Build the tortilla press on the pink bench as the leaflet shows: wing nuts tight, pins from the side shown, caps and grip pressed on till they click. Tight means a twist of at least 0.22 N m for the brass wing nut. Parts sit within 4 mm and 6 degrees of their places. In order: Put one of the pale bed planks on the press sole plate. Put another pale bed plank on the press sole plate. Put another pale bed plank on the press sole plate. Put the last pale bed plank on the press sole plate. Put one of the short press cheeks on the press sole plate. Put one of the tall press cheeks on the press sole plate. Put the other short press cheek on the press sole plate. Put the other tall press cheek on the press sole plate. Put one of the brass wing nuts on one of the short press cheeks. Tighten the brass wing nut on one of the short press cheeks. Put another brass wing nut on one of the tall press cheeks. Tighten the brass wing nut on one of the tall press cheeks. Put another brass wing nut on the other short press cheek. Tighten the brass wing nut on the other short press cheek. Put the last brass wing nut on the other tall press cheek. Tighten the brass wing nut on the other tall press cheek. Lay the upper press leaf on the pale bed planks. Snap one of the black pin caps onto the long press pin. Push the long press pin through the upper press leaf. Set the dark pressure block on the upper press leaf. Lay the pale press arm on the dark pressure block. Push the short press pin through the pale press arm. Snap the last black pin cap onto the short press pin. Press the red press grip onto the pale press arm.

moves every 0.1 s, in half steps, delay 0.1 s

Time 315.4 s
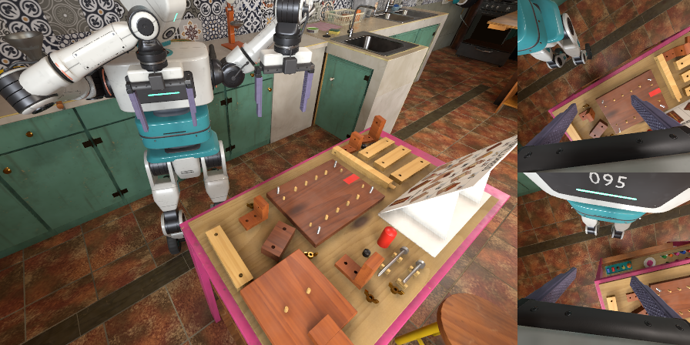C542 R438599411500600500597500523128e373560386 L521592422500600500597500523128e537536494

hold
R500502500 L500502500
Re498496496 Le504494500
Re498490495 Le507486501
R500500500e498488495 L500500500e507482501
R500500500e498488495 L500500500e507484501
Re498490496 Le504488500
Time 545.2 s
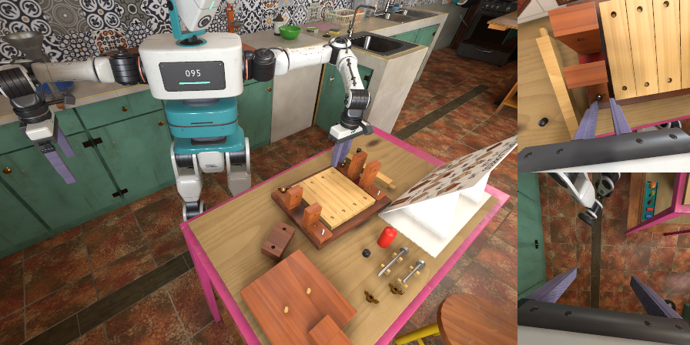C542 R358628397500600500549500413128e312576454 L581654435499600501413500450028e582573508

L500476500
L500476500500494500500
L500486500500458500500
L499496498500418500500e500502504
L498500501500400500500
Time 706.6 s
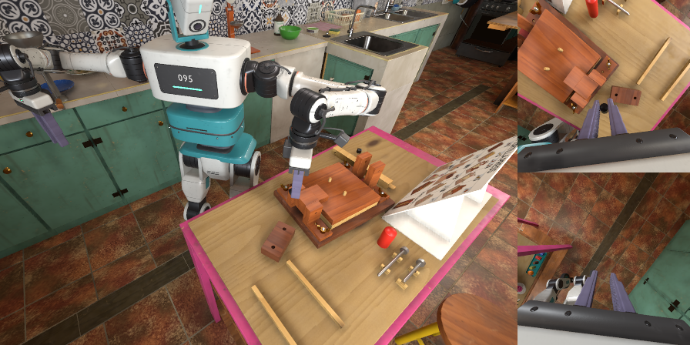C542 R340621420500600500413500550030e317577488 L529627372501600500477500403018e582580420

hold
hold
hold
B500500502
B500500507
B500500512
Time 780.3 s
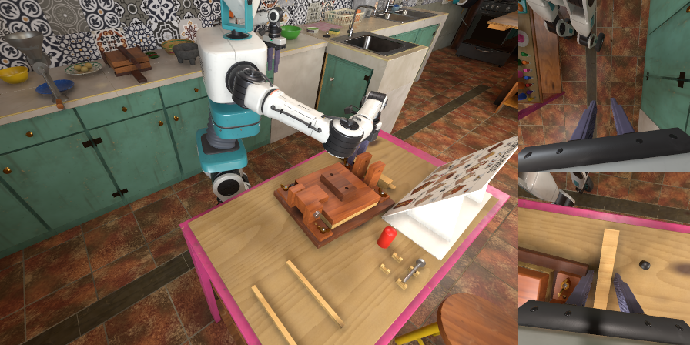C542 R602663445500600500581500558048e557590385 L525628602500600500430500571033e456580625

hold
R500500500500500500460
R500500500500500500460
R500500500500500500460
hold
R500500500500500500460
R500500500500500500490
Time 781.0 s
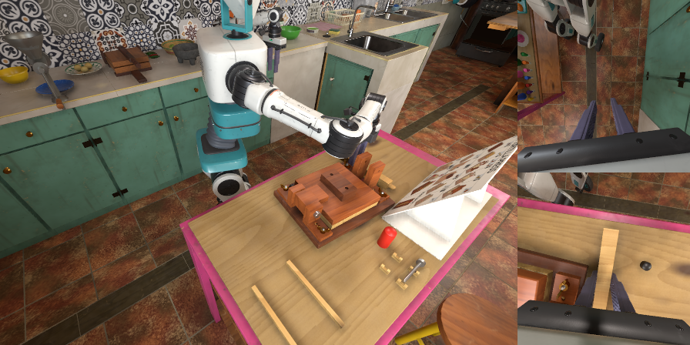C542 R602664445500600500581500558029e557590385 L525628602500600500430500571033e456580625

R500500500500500500490
R500500500500500500490
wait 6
R499500498
hold
hold
hold
R500478500
R500452500
R500430500
R500418500
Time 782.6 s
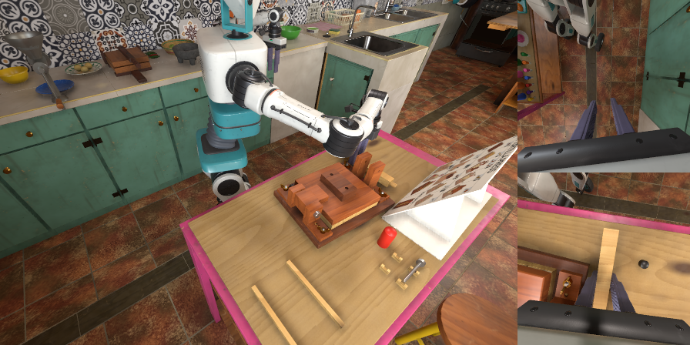C542 R602657445500600500581500558029e557587384 L525628602500600500430500571033e456580625

R500404500
R499396498500502500500e505456502
R494398492500512500500
R486408478501526502500
R468442453501548502500
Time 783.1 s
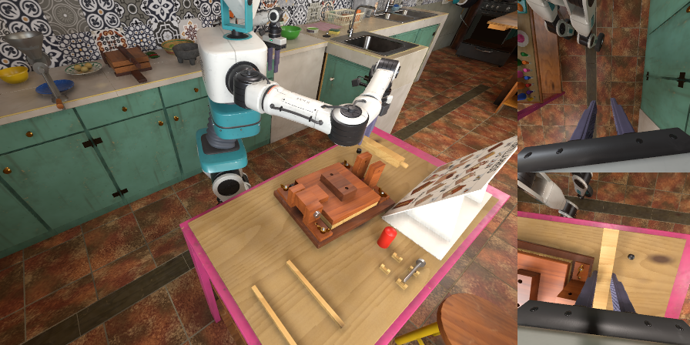C542 R602633444500600500584500555029e558579384 L525628602500600500430500571033e456580625

R453478429500568500500
R448496418500576500500
R445498417499576503500
R445500417499576503500
R445500417499576503500
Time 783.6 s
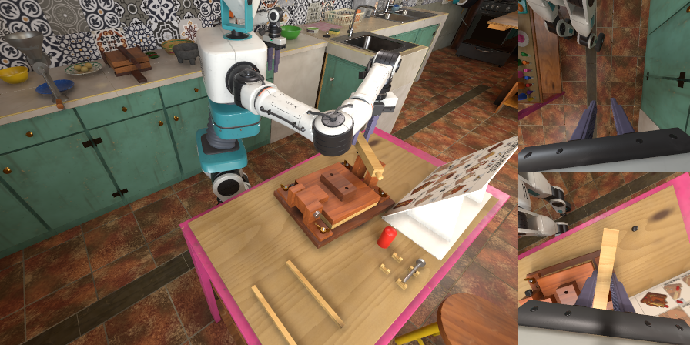C542 R590625426501600501600500497029e543577369 L525628602500600500430500571033e456580625

R445500417500578500500
R445500417500578500500
R445504417499576503500
R449512424499572503500
R466532447498552501500
